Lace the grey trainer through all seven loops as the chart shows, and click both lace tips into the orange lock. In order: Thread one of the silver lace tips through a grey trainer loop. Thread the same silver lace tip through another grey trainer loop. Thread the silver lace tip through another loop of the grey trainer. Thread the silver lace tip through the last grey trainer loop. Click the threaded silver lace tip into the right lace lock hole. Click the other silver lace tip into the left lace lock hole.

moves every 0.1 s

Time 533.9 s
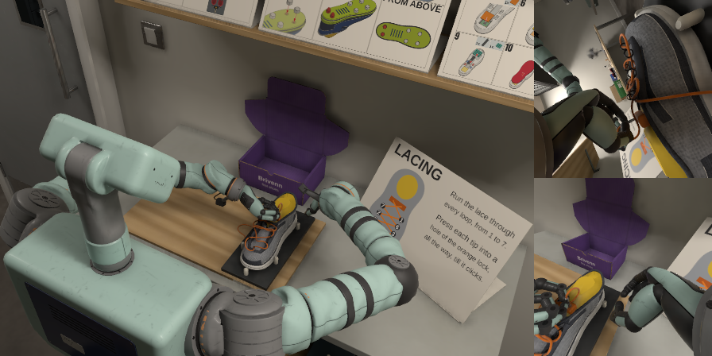C540 R528749505448584518547510588003t515528591i515551592m505536562e559697405 L508754508587542526468508594000t514468590i516456592m505462553e400710494

L499501500494500498500t503487493i503512491
L499502499496500499500t503486492i503514489
L499503499497500499500t503485492i503515488
L499503499t504483490i504516486
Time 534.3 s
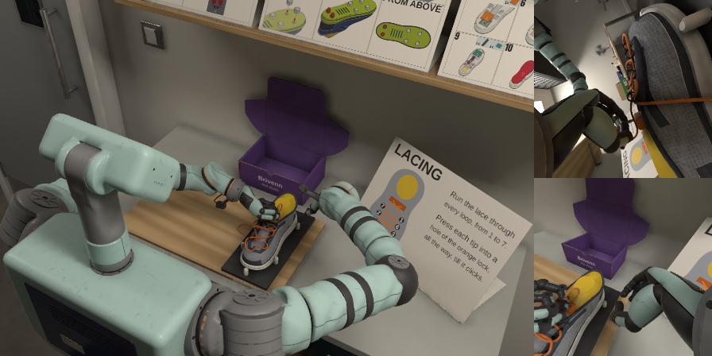C540 R528749505448584518547510588003t515528591i515551592m505536562e559697405 L508754508588541523469515594000t513468590i516456592m505462553e401712493

L499504499
L500505499
L500505499i504517486
L500504499
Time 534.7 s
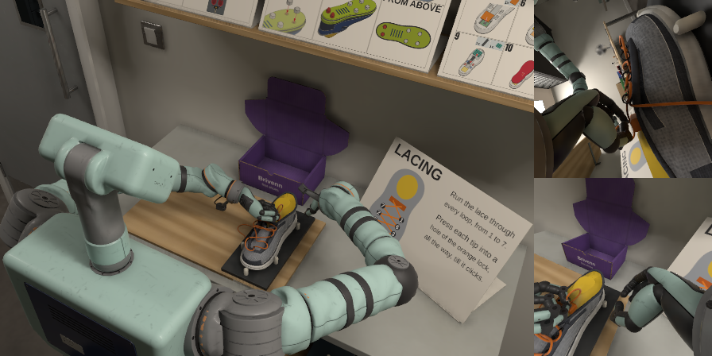C540 R528750505448584518547510588003t515528591i515551592m505536562e559698405 L508756508588541523469516594000t512468590i516456592m505462553e402713492

hold
L500502498
hold
L500502499
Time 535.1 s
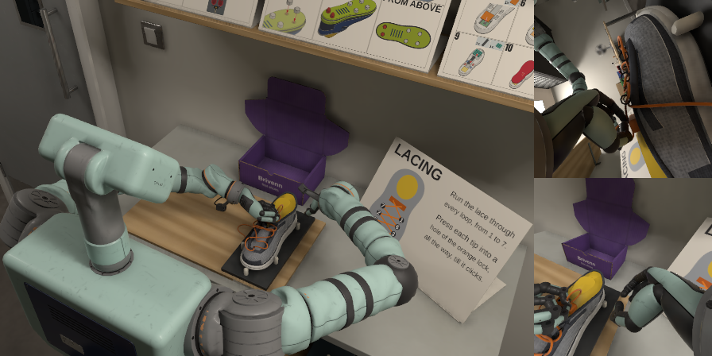C540 R528749505448584518547510588003t515528591i515551592m505536562e559698405 L508756508588541523469516594000t512468590i516456592m505462553e402713492

hold
hold
hold
L499501499
